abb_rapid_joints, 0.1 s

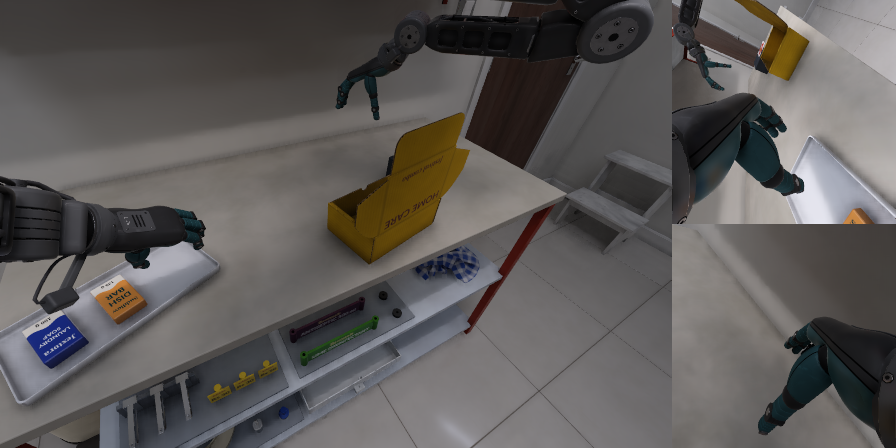R joints -56 15 10 143 11 -49 14, 256 -295 1055, 3 4 -100, 100 -8 2, 96, tips 15 -12 123, 21 106 124, 4 106 125, -13 107 122. L joints 45 73 -98 101 -41 32 30, 332 276 968, 38 -25 -89, 45 89 -6, 70, tips 15 -4 125, 21 -89 126, 4 -90 126, -12 -90 122. Torso joints 620. Base. Camera -74 460 1359, 33 -67 -66, -88 -48 5
T_ROB_R: MoveAbsJ [-56.4,15.2,10.1,142.9,10.5,-49.0,14.4], vmax, fine, tool0;
T_ROB_R: g_MoveTo 96.0;
T_ROB_R: Set_thumb [14.9,-12.0,123.1];
T_ROB_R: Set_index [21.1,105.6,124.2];
T_ROB_R: Set_middle [3.9,106.3,125.3];
T_ROB_R: Set_ring [-12.6,106.7,121.6];
T_ROB_L: MoveAbsJ [44.9,73.2,-97.9,101.4,-41.1,32.2,30.5], vmax, fine, tool0;
T_ROB_L: g_MoveTo 70.2;
T_ROB_L: Set_thumb [14.5,-4.2,124.9];
T_ROB_L: Set_index [20.9,-89.3,125.7];
T_ROB_L: Set_middle [4.3,-89.5,125.6];
T_ROB_L: Set_ring [-12.4,-89.8,121.6];
Set_torso [619.8];
Set_base [0.0,0.0,0.0];

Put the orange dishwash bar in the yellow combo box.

T_ROB_L: MoveAbsJ [40.7,73.7,-93.4,95.3,-30.9,30.6,25.4], vmax, fine, tool0;
T_ROB_L: g_MoveTo 70.5;
T_ROB_L: Set_thumb [14.6,-4.2,124.9];
T_ROB_L: Set_index [20.8,-89.7,126.1];
T_ROB_L: Set_middle [4.3,-89.5,125.7];
T_ROB_L: Set_ring [-12.4,-90.2,121.6];
Set_base [-0.1,-0.2,0.0];
